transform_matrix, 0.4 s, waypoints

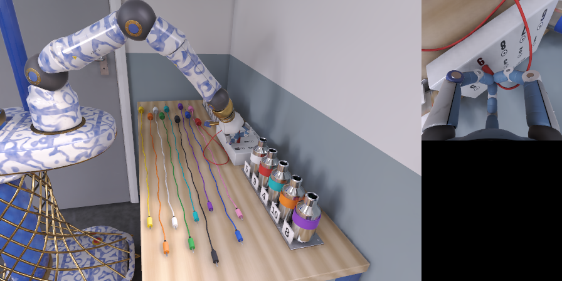R 689 -12 81, 51 38 -77, 63 44 64, 2, tips 0 -5 129, 9 7 132, -9 7 132. Base. Camera 316 -892 559, 25 85 -47, 97 -25 6
matrix: -0.583 0.631 0.512 0.689 0.812 0.444 0.379 -0.012 0.012 0.637 -0.771 0.081; gripper: 0.002; thumb: 0.000 -0.005 0.129; index: 0.009 0.007 0.132; middle: -0.009 0.007 0.132
base: 0.000 0.000 0.000

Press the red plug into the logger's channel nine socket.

matrix: -0.583 0.637 0.504 0.690 0.812 0.444 0.378 -0.011 0.017 0.630 -0.776 0.084; gripper: 0.000; index: 0.000 0.000 0.127; middle: 0.000 0.000 0.127
